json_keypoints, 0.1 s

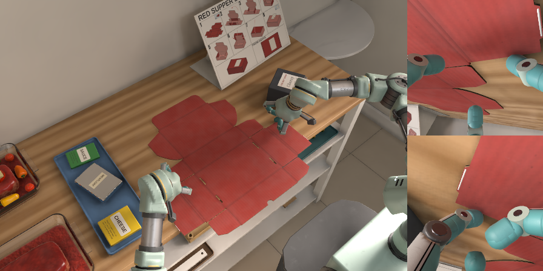R 587 -247 15, 39 -5 -92, 14 99 1, 10, tips 0 1 146, 17 10 109, -16 10 109. L 588 216 33, 38 -40 -84, 1 90 -43, 69, tips 0 43 147, 37 -21 146, -37 -21 147. Base. Camera 29 513 1058, 50 -38 -78, -62 -79 -1
{"right": {"points": [541.1, -241.5, 125.5, 585.2, -261.9, 14.7, 589.4, -232.1, 15.0], "thumb": [0.0, 0.9, 146.1], "index": [16.5, 9.6, 108.5], "middle": [-16.5, 9.6, 108.6]}, "left": {"points": [542.4, 263.7, 133.6, 588.5, 256.5, 14.3, 587.8, 175.6, 52.4], "thumb": [0.0, 43.2, 146.8], "index": [36.6, -21.0, 146.4], "middle": [-37.2, -21.2, 146.7]}, "base": [0.0, 0.0, 0.000]}

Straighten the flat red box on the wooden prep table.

{"right": {"points": [545.8, -242.8, 131.6, 588.4, -265.2, 20.4, 593.1, -232.0, 20.6], "thumb": [0.0, -6.0, 149.8], "index": [16.3, 9.3, 109.1], "middle": [-16.5, 9.9, 108.9]}, "left": {"points": [546.0, 260.9, 144.3, 590.2, 253.8, 23.6, 589.3, 170.0, 64.2], "thumb": [0.0, 48.2, 147.5], "index": [36.9, -21.3, 146.4], "middle": [-37.7, -21.2, 146.7]}, "base": [0.0, -0.1, 0.000]}
